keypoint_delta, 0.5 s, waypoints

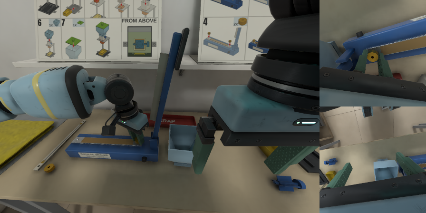R 120 165 90, 0 100 0, -100 0 0, 110. L -83 322 271, 12 99 2, -83 9 56, 25. Base. Camera 1152, 0 54 84, 100 0 0

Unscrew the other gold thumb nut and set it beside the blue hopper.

R500499500 L498499502522498462482502531
